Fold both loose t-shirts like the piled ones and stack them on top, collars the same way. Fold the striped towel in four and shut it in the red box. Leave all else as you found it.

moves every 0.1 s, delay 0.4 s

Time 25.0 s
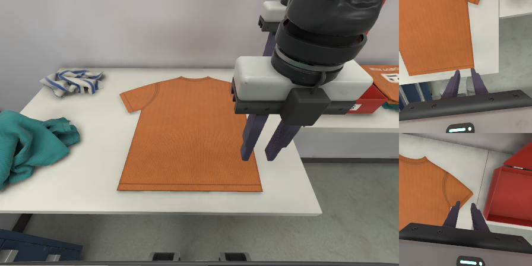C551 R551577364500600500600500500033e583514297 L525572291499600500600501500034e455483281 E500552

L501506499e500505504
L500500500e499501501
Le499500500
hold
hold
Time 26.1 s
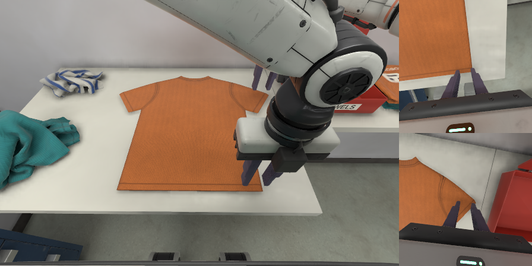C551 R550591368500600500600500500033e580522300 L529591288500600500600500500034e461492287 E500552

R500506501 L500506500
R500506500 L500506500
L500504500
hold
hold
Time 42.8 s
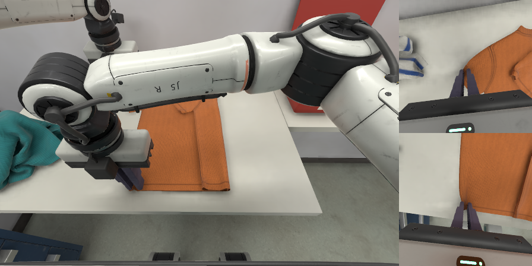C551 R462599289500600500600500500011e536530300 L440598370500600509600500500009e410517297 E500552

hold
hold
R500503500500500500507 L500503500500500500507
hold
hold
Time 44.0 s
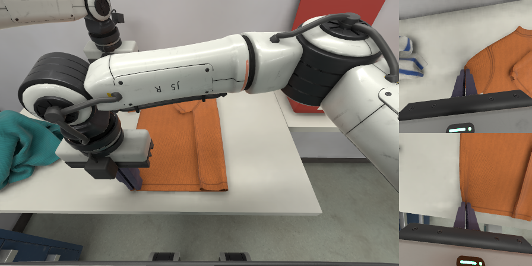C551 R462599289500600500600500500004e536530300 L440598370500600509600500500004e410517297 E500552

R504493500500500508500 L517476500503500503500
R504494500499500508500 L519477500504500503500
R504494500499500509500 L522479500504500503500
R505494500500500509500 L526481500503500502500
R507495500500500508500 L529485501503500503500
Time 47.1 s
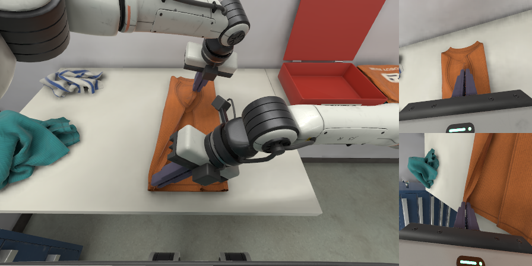C551 R475594289430571500571570500003e597553292 L496592370475587542597525506003e454514299 E500552

R506501501500500486500 L506502500500501495500
R509502500500500485500 L509502499500501495500
R512503500500500485500 L513503497500501495500
R513504500501500485500 L514503497500501495500
R513503500501500486500 L513503498500501495500
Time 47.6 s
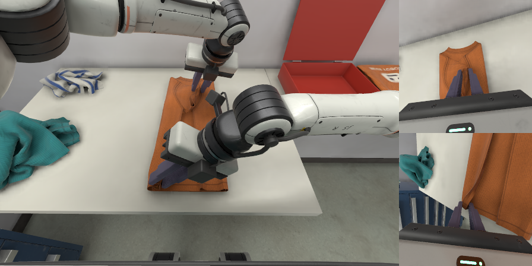C551 R476594289441581500581559500020e591547296 L498593370479588542598521505020e454514300 E500552

R514502500500500488500 L515502498500501496500
R516501500500500491500 L516500497500501497500
R517500500500500492500 L516500497500501497500
R517499501500500492500 L514498497500501496500
R517490504500500494500 L507491496500501496500
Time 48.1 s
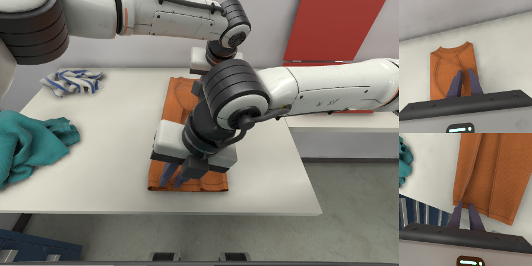C551 R483595289464593500593536500020e582538300 L506594369487590542599513503020e454515300 E500552

R517480507500500495500 L500482496500501497500e489485497
R518476508500500496500 L497477496500501496500
R518476509500500496500 L496477496500501496500
R518477509500500496500 L496478496500500496500
R516478508500500496500 L496479496500500497500
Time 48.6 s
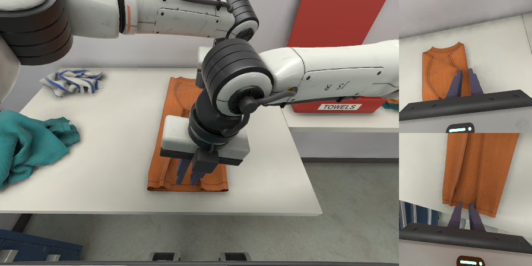C551 R492592290475597500597525500020e582534300 L511592367493590542600507502020e454515300 E500552

R510486505 L498487498
L499496500
hold
hold
hold
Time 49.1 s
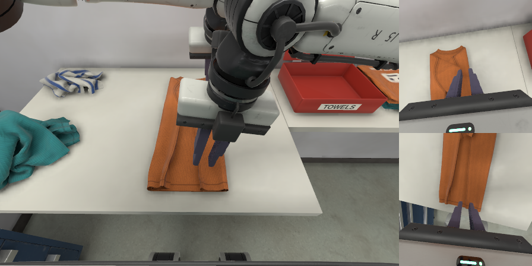C551 R501579295482598501598518500020e587526298 L509579365500590543600500501020e446507298 E500552

hold
R496504500498500498540 L493499500498507501516
R493507501496499497540 L486499500496515502500
R492508502495499496540 L482499500496517503500e478500501
R492508501495500496540 L483498500496516503500e481499500
R492507501496500496540 L483497500497516503500
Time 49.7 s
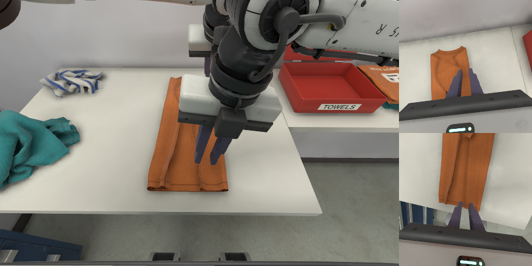C551 R501580295484599499599516500020e586526298 L508579365500591542600501496020e443507299 E500552

R492507502496500496540 L483498500496517503500
R492507502496499497540 L483498500496517504500
R492507501496499497521 L483498500496516504500
R492508501495500496500 L483499500496516503500
R492508501495500496500 L483499500496516503500
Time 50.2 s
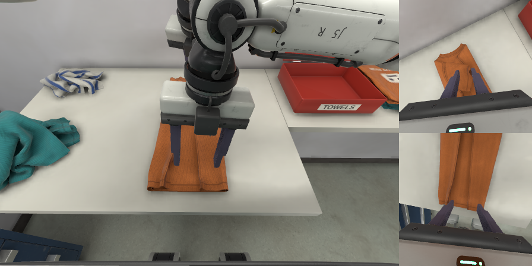C551 R497584296491599491600509500083e579527301 L499578365507594535594505467036e434507299 E500552

R492507502496500497500 L484498500497517504500
R493507501497500497500 L484498500497517504500
R496509501498500498500 L486499500497517502500e493502499
R498509501 L487500500497517501500
R500509500 L488500500498517501500
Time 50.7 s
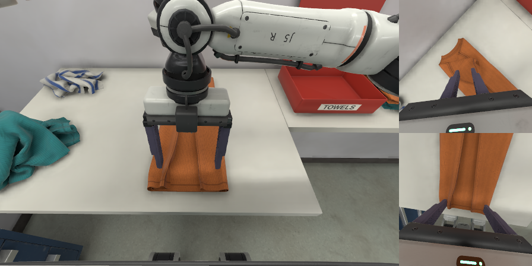C551 R492588297498598481600502500114e568530303 L489577365510597524577508436036e426511299 E500552

R500509500 L489500500498517501500
R500509500500500500500 L489500500498517501500
R500509500 L489500500498517500500
R500507500 L490501501498517500500
R500505500 L491502502498517499500
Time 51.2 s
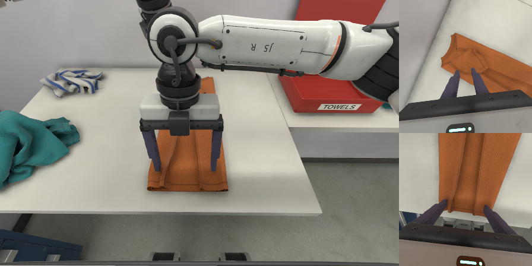C551 R491593297500598479600500500114e566532304 L482577365514598515552506415036e422513299 E500552

R500503500 L492502501499517499500
R500503500 L492502502499517499500
R500503500 L492502502499516499500
R500504501 L493502502499515499500e505502502
L495501501499510499500
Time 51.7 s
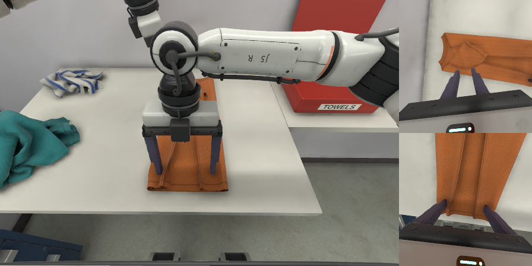C551 R491597297500598479600500500114e565534304 L476577365519598506521502402036e421517300 E500552

hold
hold
hold
R500502494
R500502487
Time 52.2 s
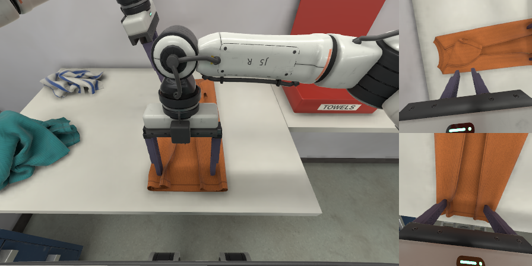C551 R491598297500598479600500500114e566535304 L473578366521598500500500400036e422519301 E500552

R500502483
R500502483e500498500
R501502483e501498500
R501502483e500500500
R500502484e501502500
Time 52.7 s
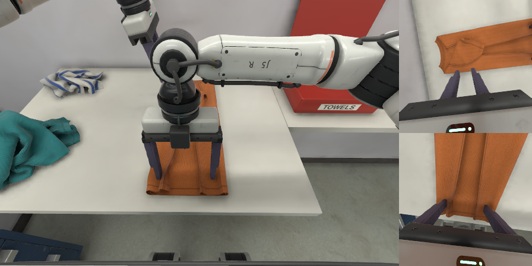C551 R491598293500598480600500500114e566535304 L473578366521598500500500400036e422519301 E500552

R500502483e500500500
R500502483e498499500
R500502483e498500500
R501502483e497501500
R501502484e497502500
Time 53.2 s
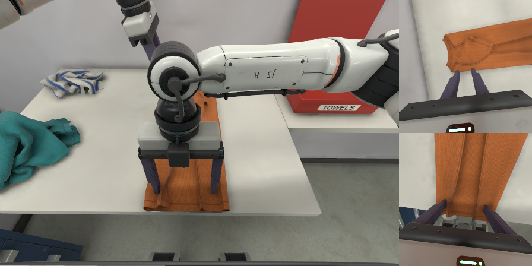C551 R491598285500598480600500500114e566534304 L473579366521598500500500400036e422519301 E500552

R500502489
hold
hold
hold
hold
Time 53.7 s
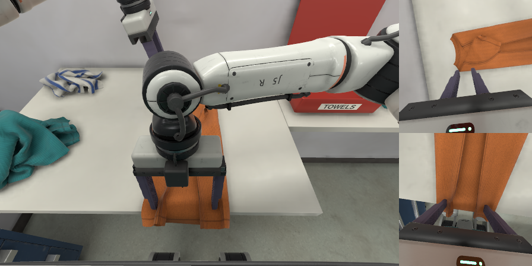C551 R491597277500598480600500500114e565532304 L473578366521598500500500400036e423519301 E500552

hold
hold
hold
hold
hold
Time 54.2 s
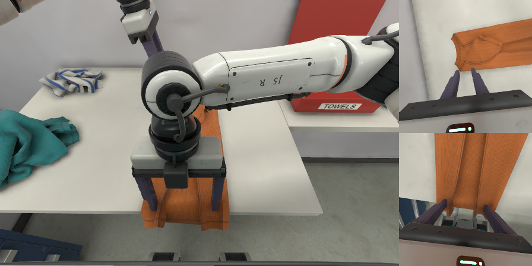C551 R491597277500598480600500500114e565532304 L473577366521598500500500400036e423519301 E500552

hold
R504492504501502500500
R507483510503505501500
R508478513505506502500
R507479512504505501500
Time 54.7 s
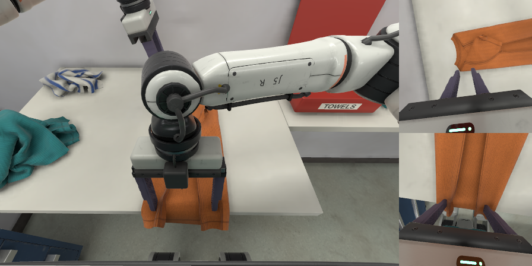C551 R491597277500598480600500500114e565532304 L473577366521598500500500400036e423519301 E500552

R504487507502503500500
R501496502501501500500
hold
hold
hold
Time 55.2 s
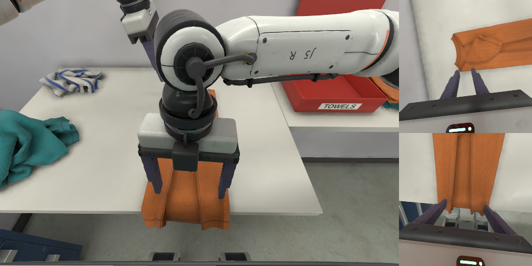C551 R494588282497599486600502491114e571527302 L473577366521598500500500400036e423519301 E500552

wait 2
R504498511500507501460 L500501500500500500504
R509496522500514502460 L501502500
R510495526499516502460 L501502501
R509495526500515502500 L500502501500500499500
R510495525500515502460 L500502500
R510495525500516502461 L500502500
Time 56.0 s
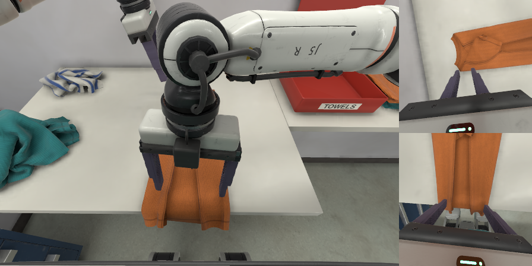C551 R495587284496599487599503487114e572526302 L473578366521598500500500400036e423519301 E500552

R510496525500516502500 L501502500
R509496526500515502500 L500503500500500499500
R509495526501515502500 L500503500
R509495525501515501500 L500502500
R510495525500516502500 L501501500
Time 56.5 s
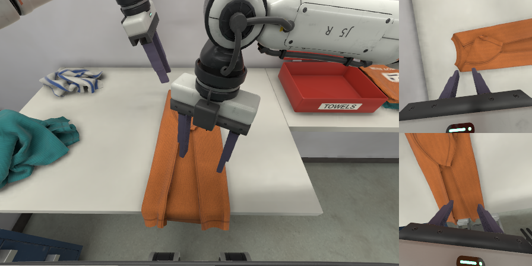C551 R501584300487598489589507455074e585527299 L474579366522598500500500400040e422520301 E500552

R510495525500516502500 L501502501500500499500
R510495525500515502500e508496496 L501502501
R510495526500515502500e508496496 L500502500
R510496525500516502500e508498496 L500502500
R509497525500516502500 L500503501
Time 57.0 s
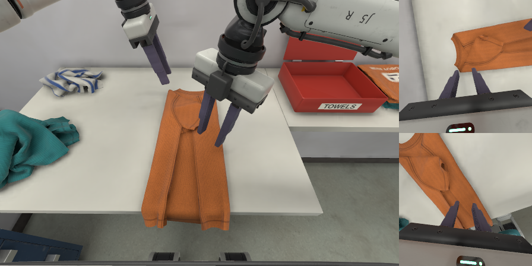C551 R506581314480598494572510431040e591527296 L474580366523597500500500400040e422521301 E500552

R505499528499514501500 L500503501500500499500
R500503531498513500500 L500502500
R498505531497513499500 L500502500500500500500
R499505531497513499500 L500502500
R499504531498513500500 L501503500
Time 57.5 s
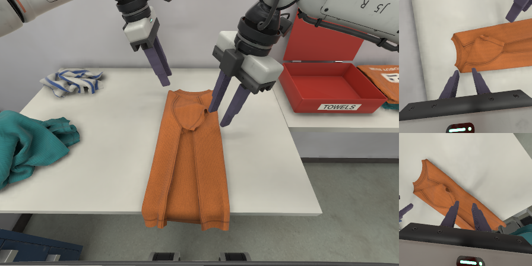C551 R511580327476597499550512414040e594526295 L474582367524597500500500400040e421522301 E500552

R498504531498513500500 L500503500
R498504532497513500500 L500502500
R498505532497513500500 L500502500
R499505531498513500500 L501502500
R499506530498513500500 L501504500
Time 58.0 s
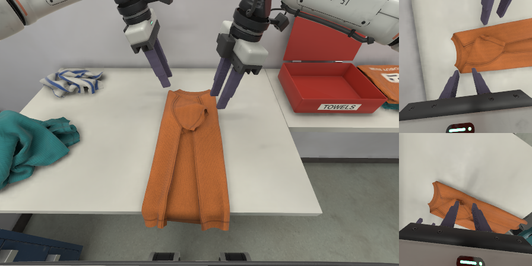C551 R511582344476597499527506404040e586527299 L474583367524597500500500400040e421522301 E500552

R496515526499508500500 L501513500
R493522520 L500521500
R495516512 L499516500
L500505500
hold
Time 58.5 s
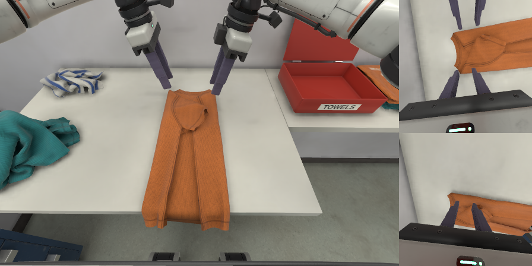C551 R510584361476597499502500400040e572528302 L474585367524597500500500400040e421523301 E500552

R500500500
R500501500 L500501500
R501505499499500500500 L500505498499500500500
R501510497498500500500 L501510497498500500500
R501512496498500500500 L501512496498500500500
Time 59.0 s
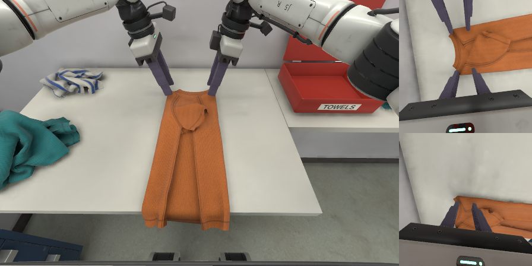C551 R508591367476597500500500400040e565531304 L475590367524597500500500400040e420526302 E500552

R501511497498500500500 L502511496498500500500
R501509498 L501509498
R500507499 L500507500e502500501
R500506500 L500506500
R500505500 L501505500
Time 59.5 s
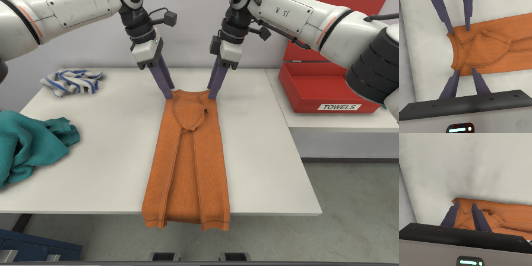C551 R509595365476597497500497400040e565534304 L475595365524597498500497400040e421529302 E500552

R500504500 L500504500
hold
hold
R500504500499500500497 L500503500500501500497
hold
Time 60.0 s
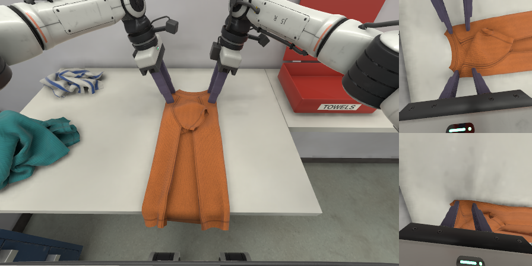C551 R509598365476597497500497400040e565535304 L475598365524597497500497400040e421529302 E500552

hold
hold
L500503500499499500497
R500504500500500500497
L500503500500500500497
R500504500500500500497
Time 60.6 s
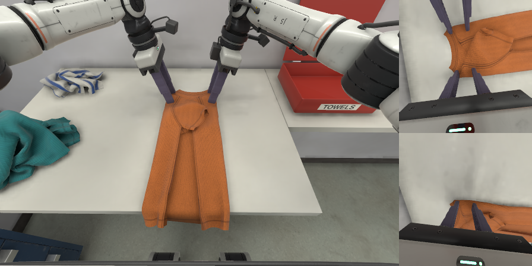C551 R509597365476597497500497400040e565535304 L475598365525597497499497400037e421529302 E500552

L499503500500500500497
R500504500499500500497
L500503500500500501497
R500504500500500500497
L500503500499500500497
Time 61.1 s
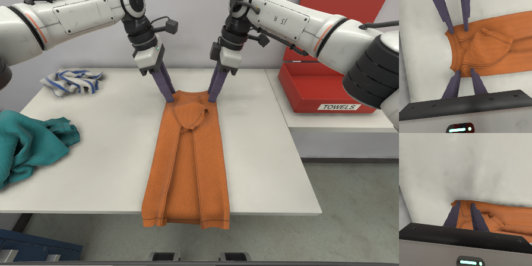C551 R509598365476597497500497400032e565535304 L475598365525597497500497400032e421529302 E500552

R500504500499500500497
L500503500500500500497
R500504500500500500497
L500502500500500500497
R500504500500500499497
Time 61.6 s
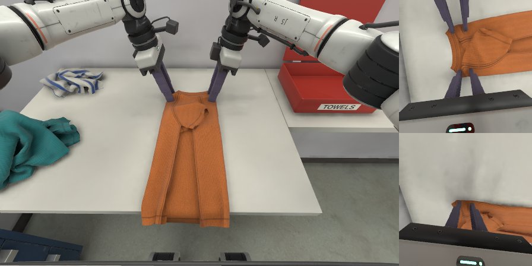C551 R509598365476597497500497400025e565535304 L475598365524597497500497400024e421529302 E500552

L500503501500500500497
R500504500499500500497
L500502500499500500497
R500503499499500500497
L500503500500500500497
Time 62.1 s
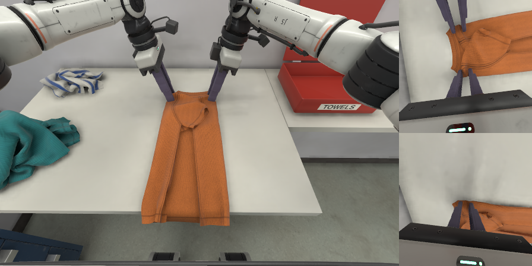C551 R509598365476597497501497400020e565535304 L475598365525597497500497400016e421529302 E500552

R500504500500500500497
L499502500500500500497
R500503499499500500497
L500502500500500500497
R500503500500500500497
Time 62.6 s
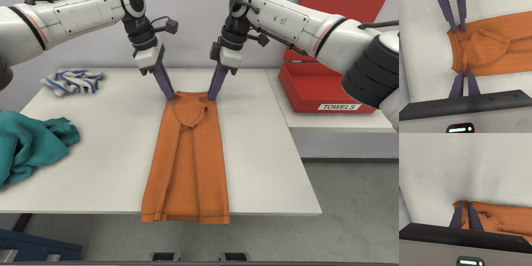C551 R509598365476597497501497400013e565535304 L475598365525597497500497400012e421529302 E500552

hold
R500503500499500500497
hold
hold
hold
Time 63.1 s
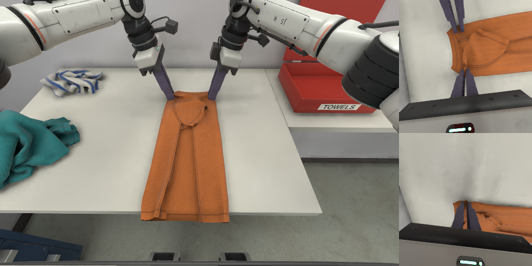C551 R509598365476597497501497400009e565535304 L475598365525597497500497400006e421529302 E500552

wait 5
R500491495502500500490 L500490497501500501490
R500479490504500500500 L500478492503500501500
R500472484505501500500 L500472484505500500500
R500473479504501500500 L499474479505499499500e473481489
R500475477504500500500 L500475477504499499500e476482488
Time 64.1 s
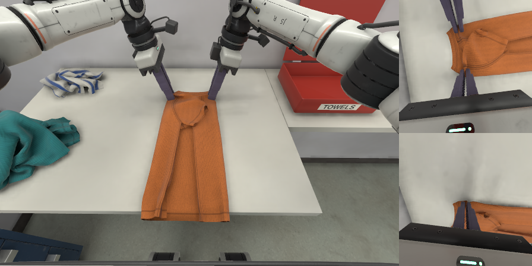C551 R509597365476597497501497400005e567534304 L475597365525597497500497400006e420528302 E500552

R501476476504500500500 L500476476503500500500e479483487
R500476476503501500500 L500476476503500500500
R500476477503501500500 L500476477504500500500
R500479477504500500500 L500478477504500500500
R500480478505500500500e515486491 L500480477504499500500
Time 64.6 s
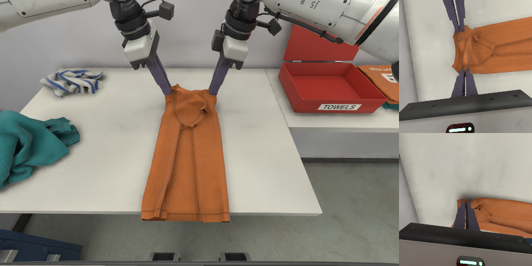C551 R509585356476597505500506400004e579528301 L475584356524597506501506400004e408520297 E500552

R500481478505501500500e514486491 L500482477505499500500
R500482477504501500500e512489492 L500482478505500500500
R500482477504500500500e511489492 L500481478504500500500
R500483478505500500500 L500483478504499500500
R500488478505500500500 L500488477505499500500
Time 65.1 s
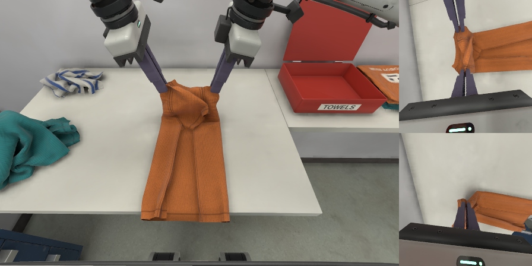C551 R509572343476596514499514401004e589521296 L475572343524596514502514401004e398513289 E500552

R500493478505501500500 L500494477505500500500e490492487
R500496478505501500500 L500496478505500500500
R501497479505500500500 L500496479505500500500
R501498487 L500498487
hold
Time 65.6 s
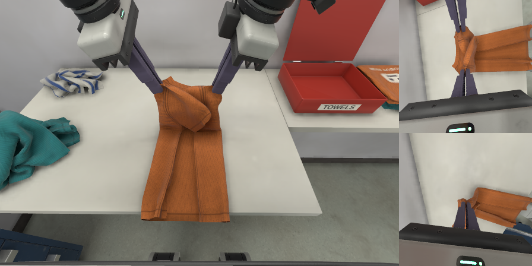C551 R509563331476594524498524403004e595515292 L475563331524594524504524403004e391508282 E500552

hold
hold
hold
hold
hold
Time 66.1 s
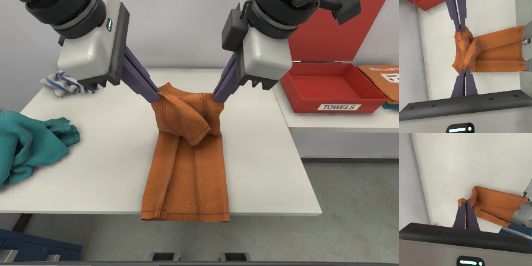C551 R509561322476592530497530405004e598513289 L475561322524592530504530405004e388506278 E500552

hold
hold
hold
hold
hold
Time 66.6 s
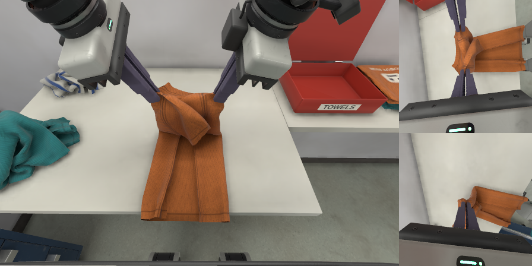C551 R509562322476592530497530405004e598513289 L475561322524592530504530405004e388506278 E500552

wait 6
R500500501 L500500501 B499500500
R500500502 L500500502 B498500500
R499500503 L500499503 B497500500
R500500505 L500499505 B495500500
R500500506 L500500506501499500500 B494500500
R500500506501501500500 L500500507 B493500500
R500500508 L500500508 B492500500
R500500509 L500500509 B491500500
R500500510 L500500510 B490500500
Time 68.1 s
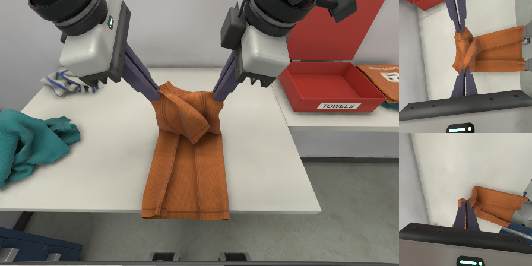C551 R509562324476592530497530405004e598513290 L475561324524592530504530405004e388506278 E500552

R500500511 L500500511 B489500500
R500500512 L500500512 B488500500
R500500513 L500500513 B487500500
R500500514 L500500514 B486500500
R500499514 L500499514 B486500500
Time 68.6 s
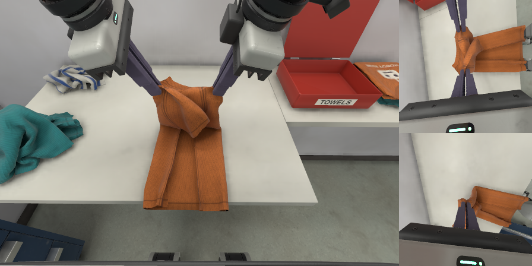C551 R509562329476592531496531405004e597514290 L475561328524592531504531405004e390507280 E500552

R500499515 L500499515e506498504 B485500500
R500500516 L500500516 B485500500
R500500516 L500500516 B484500500
R500500516 L500500516 B484500500
R500500516 L500499516 B483500500
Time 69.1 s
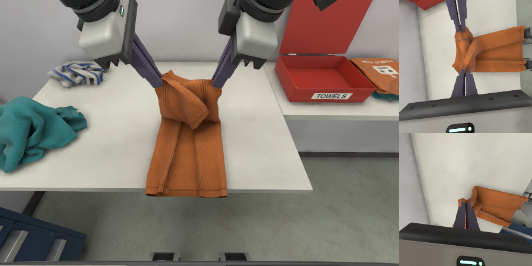C551 R509562337476592531496531405004e594515291 L475561337524592531504531405004e393507282 E500552

R500500516 L500500517 B483500500
R500500516 L500500517 B484500500
R501500517 L500500516 B484500501
R500500517 L500500516 B484500501
R500499516 L500499516 B484500500
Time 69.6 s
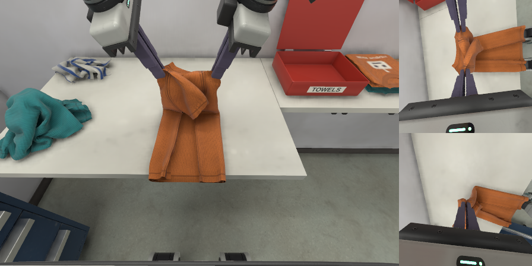C551 R509562346476592531496531405004e591516293 L475561346524592531504531405004e396508285 E500552

R500499516 L500500516e509498505 B484500499
R500500515 L500500515 B485500500
R500500514 L500499514 B485500500
R500501514 L500500514 B486500500
R500500513 L500500514 B487500500
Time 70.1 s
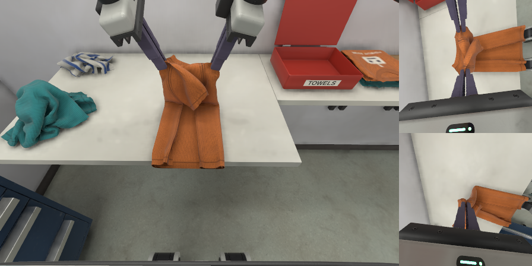C551 R509562355476592531496531405004e587517295 L476561355524592531504531405004e401509288 E500552

R500500512 L500500513 B488500500
R500500511 L500500511 B488500500
R500500511 L500500510 B489500500
R500499510 L500500509 B490500500
R500500509 L500500509 B492500500
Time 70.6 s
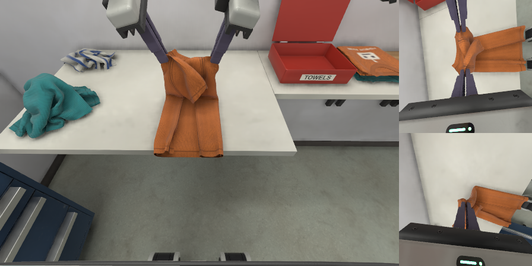C551 R509562362476592531496531405004e584517298 L475561362524592531504531405004e404510291 E500552

R500500507 L499500508 B493500500
R500500506 L500500506 B494500500
R500500505 L500500505 B495500500
R500500504 L500500504 B496500500
hold
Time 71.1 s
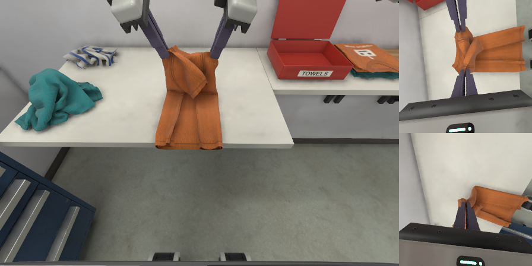C551 R509562368476592531496531405004e579518299 L475561368524592531504531405004e408511293 E500552

L500500501
hold
hold
hold
hold
